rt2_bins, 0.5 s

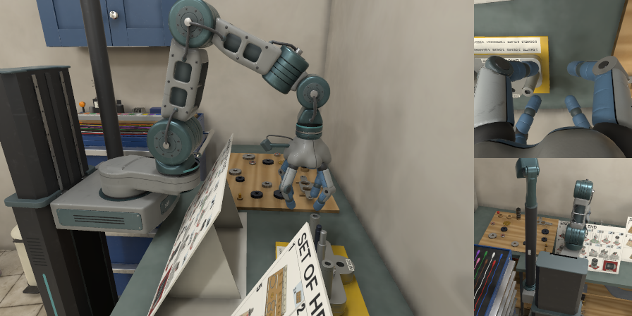R 545 -50 943, 1 0 -100, 72 70 0, 67, tips 0 -43 157, 43 0 157, 0 43 158, -43 0 157. Base. Camera 447 -700 1292, -10 93 -36, 99 11 0

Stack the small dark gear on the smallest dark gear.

0 104 221 109 128 128 128 148 128 128 128 128 128 128 128 128 128 128 128 128 128 128 128
